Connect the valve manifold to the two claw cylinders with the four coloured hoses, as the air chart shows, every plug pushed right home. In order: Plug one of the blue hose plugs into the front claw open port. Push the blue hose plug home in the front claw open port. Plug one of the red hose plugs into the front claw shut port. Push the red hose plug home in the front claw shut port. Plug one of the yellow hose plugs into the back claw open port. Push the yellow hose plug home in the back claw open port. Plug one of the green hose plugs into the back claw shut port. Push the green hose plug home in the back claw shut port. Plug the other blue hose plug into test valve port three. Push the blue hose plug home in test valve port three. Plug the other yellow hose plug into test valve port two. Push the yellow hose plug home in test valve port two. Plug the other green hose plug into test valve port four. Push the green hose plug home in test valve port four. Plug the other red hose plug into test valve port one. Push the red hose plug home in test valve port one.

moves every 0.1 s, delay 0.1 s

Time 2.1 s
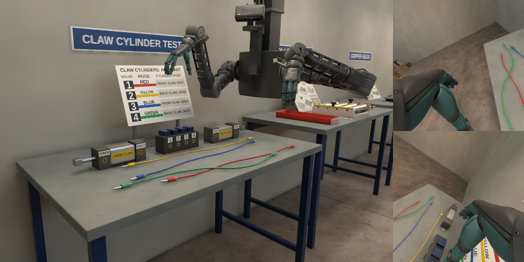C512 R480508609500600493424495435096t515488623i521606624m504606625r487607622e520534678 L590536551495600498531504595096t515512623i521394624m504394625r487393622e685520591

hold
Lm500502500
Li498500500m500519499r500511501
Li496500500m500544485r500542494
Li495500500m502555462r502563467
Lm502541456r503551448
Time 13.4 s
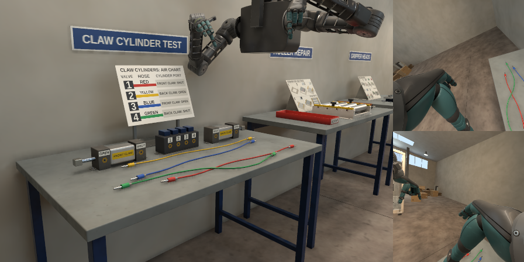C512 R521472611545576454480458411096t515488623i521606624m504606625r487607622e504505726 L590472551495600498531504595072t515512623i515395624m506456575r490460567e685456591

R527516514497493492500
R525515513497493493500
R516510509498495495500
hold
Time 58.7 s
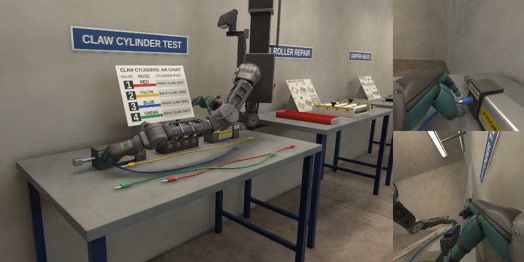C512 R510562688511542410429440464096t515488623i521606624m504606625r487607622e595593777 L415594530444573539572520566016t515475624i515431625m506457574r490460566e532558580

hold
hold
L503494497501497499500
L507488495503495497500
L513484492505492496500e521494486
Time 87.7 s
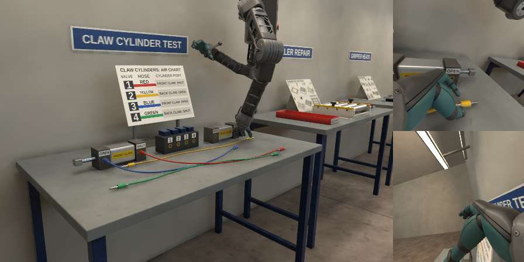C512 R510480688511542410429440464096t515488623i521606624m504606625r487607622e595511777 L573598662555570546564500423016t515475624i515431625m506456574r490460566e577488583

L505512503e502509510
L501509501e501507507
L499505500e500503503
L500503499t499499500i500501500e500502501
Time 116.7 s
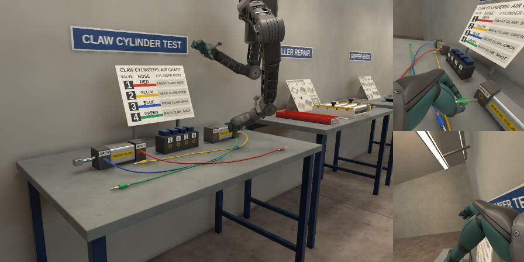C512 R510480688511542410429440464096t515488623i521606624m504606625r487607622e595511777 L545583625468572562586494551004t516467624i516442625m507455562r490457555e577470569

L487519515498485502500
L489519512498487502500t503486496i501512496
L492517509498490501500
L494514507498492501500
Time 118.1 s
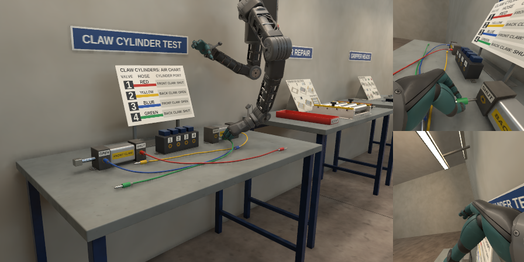C512 R510480688511542410429440464096t515488623i521606624m504606625r487607622e595511777 L539593631453572550573499569004t516466624i516441625m507455562r490457555e586483580

L498500503499499499500
L497499505498499498500e498501500
L497499506497499498500
L497499505498499498500
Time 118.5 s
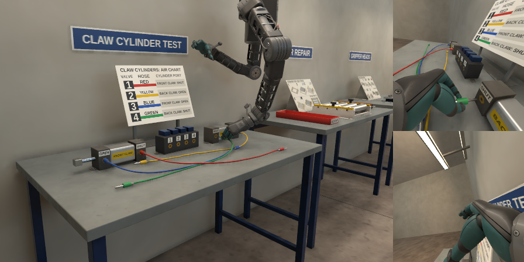C512 R510480688511542410429440464096t515488623i521606624m504606625r487607622e595511777 L538593633454575548571499570004t516466624i516441625m507455562r490457555e585484580

L497500505499499498500
L496500505499499499500
L495500505
L496500505
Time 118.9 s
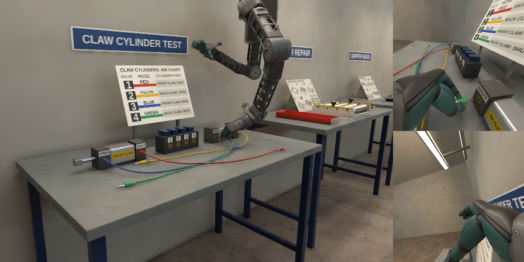C512 R510480688511542410429440464096t515488623i521606624m504606625r487607622e595511777 L536593635455576546571499571004t516466624i516441625m507455562r490457555e585484581

L496500504
L497500503
hold
hold
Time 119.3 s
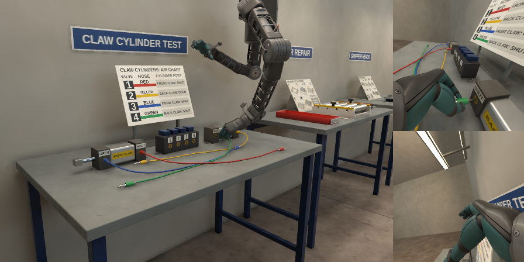C512 R510480688511542410429440464096t515488623i521606624m504606625r487607622e595511777 L535593636455576546571499571004t516466624i516441625m507455562r490457555e585485582

hold
hold
L498500502
L496500504t502486495i502514495
L494501505
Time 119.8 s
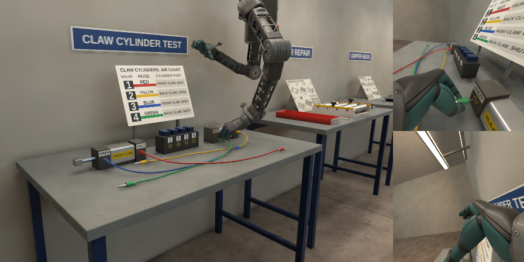C512 R510480688511542410429440464096t515488623i521606624m504606625r487607622e595511777 L535593636455576546571499571004t516466624i516441625m507455562r490457555e585485582

L495501504
L495500505t504484494i503516494
L495499507t504481493i503519493
L495498507t505478492i504522491
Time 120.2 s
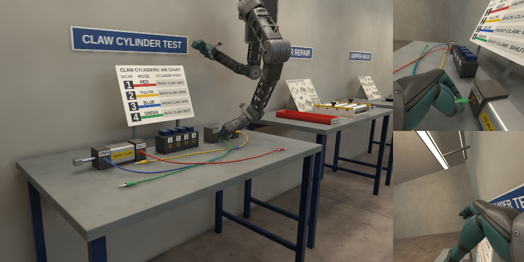C512 R510481688511542410429440464096t515488623i521606624m504606625r487607622e595511777 L533594637455577546571499571003t515466624i516441625m507455562r490457555e585486583

L494498508t506475490i505526489
Lt506473488i506529486
L497501504t506470486i506531484
hold
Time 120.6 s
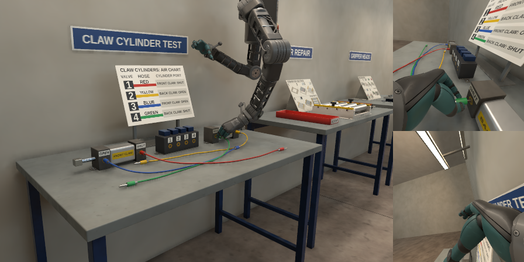C512 R510481688511542410429440464096t515488623i521606624m504606625r487607622e595511777 L533593639455576546571499571002t515465623i516441625m507455562r490457555e585486583

hold
hold
L499500501t503484495i503517494
L500500499t499500500i500501500
Lt500502500i500498500
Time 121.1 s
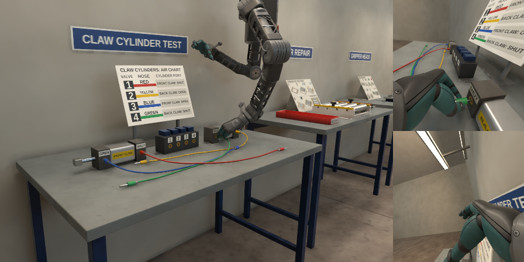C512 R510480688511542410429440464096t515488623i521606624m504606625r487607622e595511777 L533593639455576546571499571003t516465624i516441626m507455562r490457555e585486583

L500501499t500504500i499496500
L503501497500501500500
L506501494500502500500
L507501492500503500500i500499500m500500502r500501503
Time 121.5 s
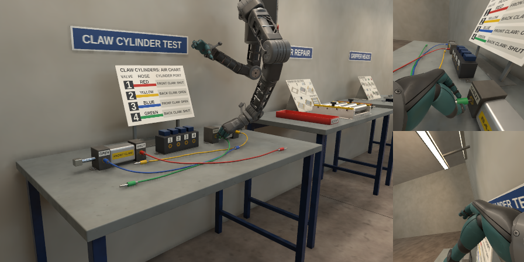C512 R510480688511542410429440464096t515488623i521606624m504606625r487607622e595511777 L533594638455576546571499570008t516469624i515437626m507455562r490457555e585486583

L507501492500503500500m500503504r500501505
Lm500500506r500501505
Lt500501500m500502506r500501506
Lm499500507r500501505
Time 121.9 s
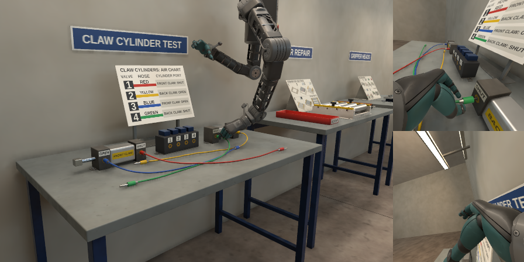C512 R510480688511542410429440464096t515488623i521606624m504606625r487607622e595511777 L536594635456576548573499568009t515470624i515436626m507456567r490459561e585484581

Lt499496501i500506500m499500506r500501505
Lt500496501
Lt500496500i501507499
Lt500494500i501507500
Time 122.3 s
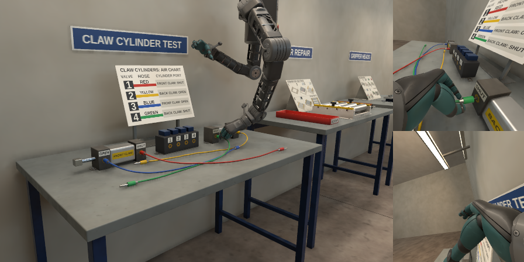C512 R510480688511542410429440464096t515488623i521606624m504606625r487607622e595511777 L536594635456576548573499568004t515467625i516441626m506457574r490460566e585484581

Lt500494500i501505500
Li500500499
Lt500493498i501510497r500500499
Lt501484494i503519493m500500497r500500497
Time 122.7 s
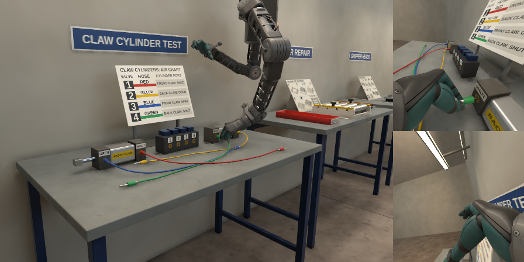C512 R510480688511542410429440464096t515488623i521606624m504606625r487607622e595511777 L536594635456576548573499568000t515464625i516443627m506456574r490460566e585484581

Lt502477490i505527489
Lt503475490i505527488m500500497r500500497
L500500501m500500497r500500497
L498500503m500500497r500500497
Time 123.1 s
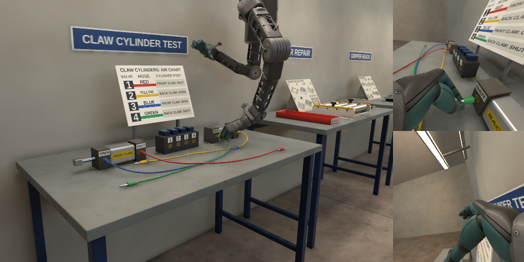C512 R510480688511542410429440464096t515488623i521606624m504606625r487607622e595511777 L536594635456576548573499568000t515463625i516445626m506456571r490460563e585484581

L497499505m500500497r500500497
L495499507m501500497r500500497
L494499508
L493499509m500500497r500499498
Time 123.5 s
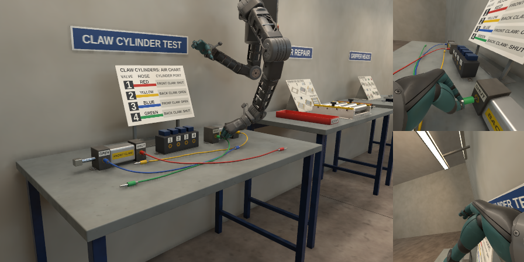C512 R510481688511542410429440464096t515488623i521606624m504606625r487607622e595511777 L535594636457577547573499568000t514463625i516445626m506456567r490460559e585485581

L492499509
hold
Lm500499498r500499499
hold
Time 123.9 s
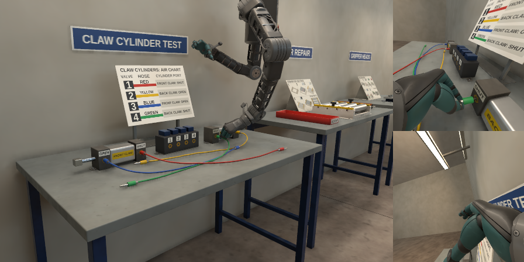C512 R510481687511541410429440464096t515488623i521606624m504606625r487607622e595511777 L535594636457577547573499568000t513463625i516445626m506456564r490459557e585485581

hold
L492499510r499499499
L491499513
L489499514
L488499515
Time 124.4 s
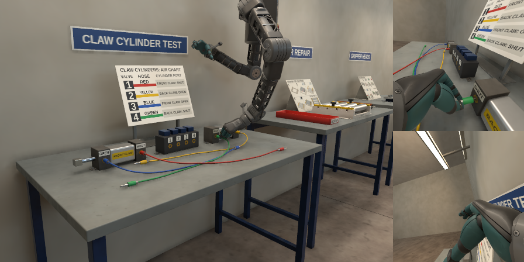C512 R510481687511541410429440464096t515488623i521606624m504606625r487607622e595511777 L535594636457577547573499568000t513463625i516445626m506455563r489457556e585485582

L486499517
L487500516
hold
hold
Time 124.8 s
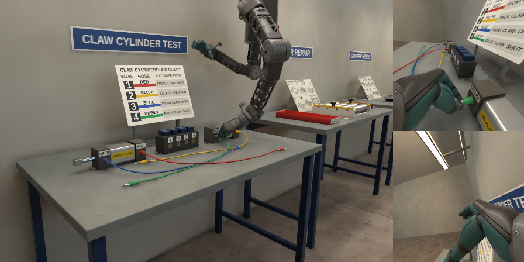C512 R510481687511541410429440464096t515488623i521606624m504606625r487607622e595511777 L533593638457577547573499568000t513463625i516445626m506455563r489457556e585486582

hold
L496500505
L500501500t505476490
L500502499t504484494i503518493m500500502r501501502
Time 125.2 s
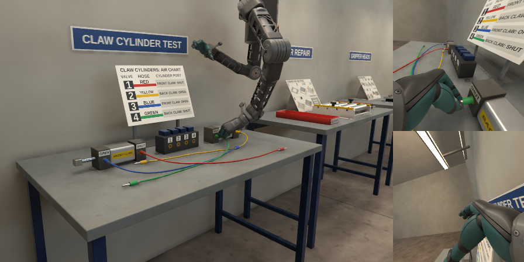C512 R510480688511542410429440464096t515488623i521606624m504606625r487607622e595511777 L533593638456576548573499568000t513463625i516445626m506455563r489457556e585485582

Lt502500498i500500498m500501507r501501505
Lt501510499i499488499m500501506r501502509
Lt501511500i499486499m500501508r500502508
Lt501511500i499486499
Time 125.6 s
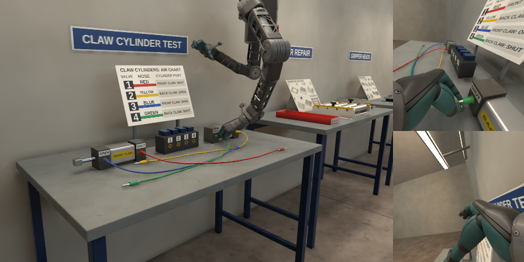C512 R510480688511542410429440464096t515488623i521606624m504606625r487607622e595511777 L533594638456576548573499568005t515468624i516440625m506456569r490459563e585485582

Lt500505500i499494500
Lt500501500i500499500m500500502
hold
hold
L504490496500504500500
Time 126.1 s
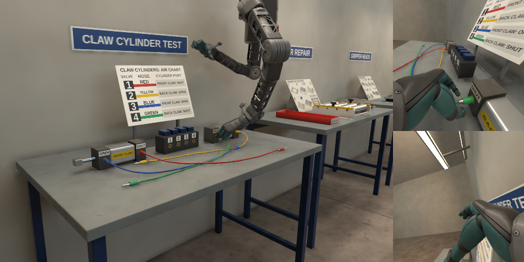C512 R510480688511542410429440464096t515488623i521606624m504606625r487607622e595511777 L533594638456576548573499568017t515475624i515431625m506457574r490460566e585485582

L507481491500508500500e489480479
L509476484500512500500
L509476483501515500500
L511477482501517500500
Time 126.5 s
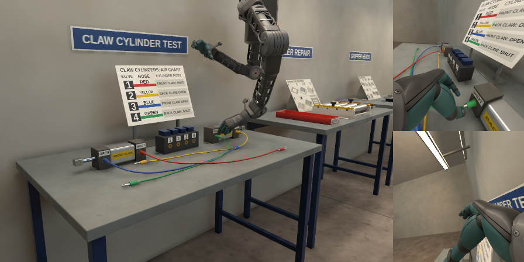C512 R510480688511542410429440464096t515488623i521606624m504606625r487607622e595511777 L536586633463576553582499558016t515475624i515431625m506457574r490460566e581478575

L510480482501518501500
L508483482501519501500
L507486483501519500500
L507488483501519500500
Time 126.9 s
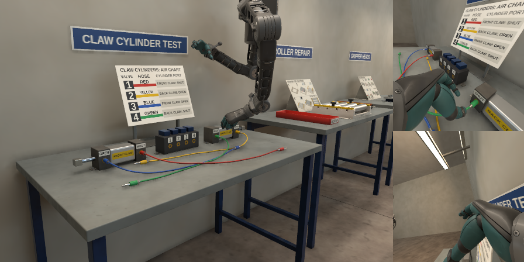C512 R510480688511542410429440464096t515488623i521606624m504606625r487607622e595511777 L541577626479575562594499533016t515475624i515431625m506457574r490460566e571465565

L506490483502519500500
L505492484502519500500
L504493485501519501500
L505494486501520500500
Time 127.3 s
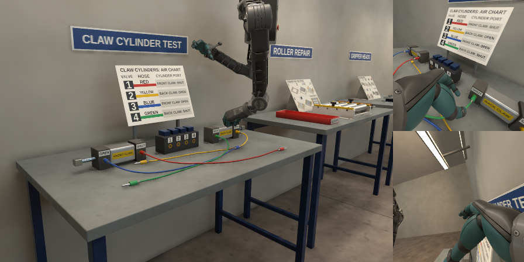C512 R510480688511542410429440464096t515488623i521606624m504606625r487607622e595511777 L544573619497574567600499506016t515475624i515431625m506457574r490460566e561456562

L504494486502520500500
L504495486502519500500
L503496488502519500500
L503497490501519500500
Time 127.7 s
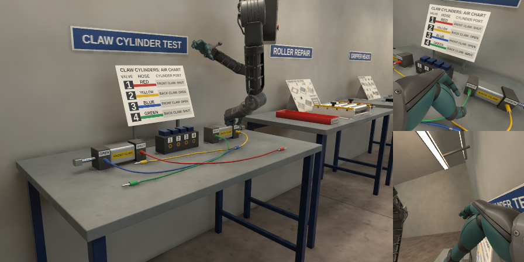C512 R510480688511542410429440464096t515488623i521606624m504606625r487607622e595511777 L547571613516572567597499477016t515475624i515431625m506457574r490460566e555451561

L502498491501518500500
L502499492501517499500
L502499495502514499500
L501499497501511500500
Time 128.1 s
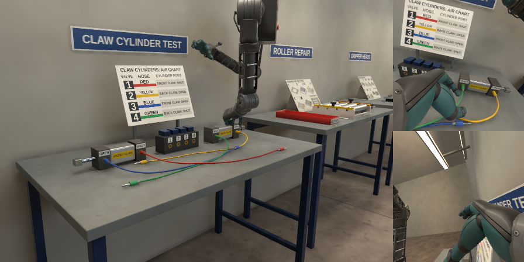C512 R510480688511542410429440464096t515488623i521606624m504606625r487607622e595511777 L548570609534571561588499452016t515475624i515431625m506457574r490460566e552450561

L501500499501508500500
hold
hold
hold
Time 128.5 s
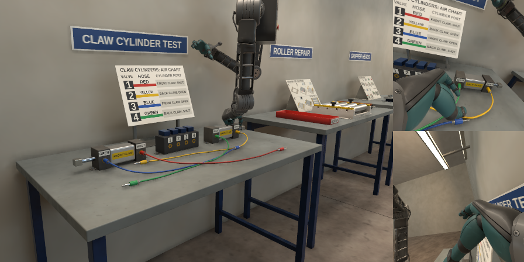C512 R510480688511542410429440464096t515488623i521606624m504606625r487607622e595511777 L549570608540570559583500445016t515475624i515431625m506457574r490460566e551450561

hold
R500502500 L500502500
R500507500e500507500 L500507500e499507500
R500515500e500516500 L500515500e499514500
R500522500e500521500 L499522500e500521500
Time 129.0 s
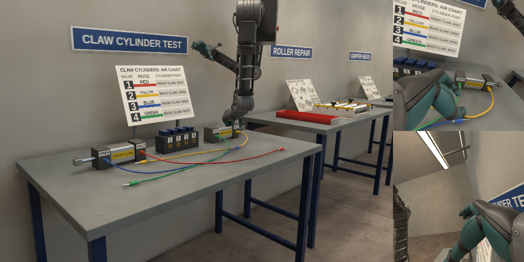C512 R510484688511542410429440464096t515488623i521606624m504606625r487607622e595514777 L549573609539570559583500445016t515475624i515431625m506457574r490460566e551453561

R500526500e502521500 L500526500e502526501
R500524500e502521500 L500524500e501524501
R500522500e501521500 L500522500e501521500
R500521500e500521500 L499521500e500521500
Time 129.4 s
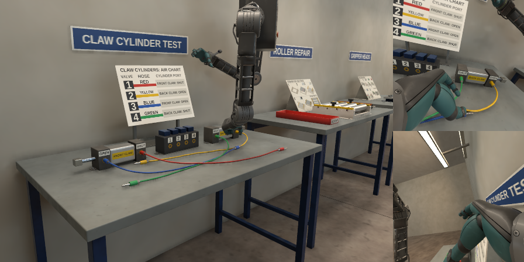C512 R510494688511542410429440464096t515488623i521606624m504606625r487607622e596523777 L549584609539570559583500445016t515475624i515431625m506457574r490460566e551464562

R500521500e500521500 L500521500e500520500
R500520500e500521500 L501520500e500520500
R500520500e500521500 L500520500e500519500
R500517500e498521500 L500517500e498516499
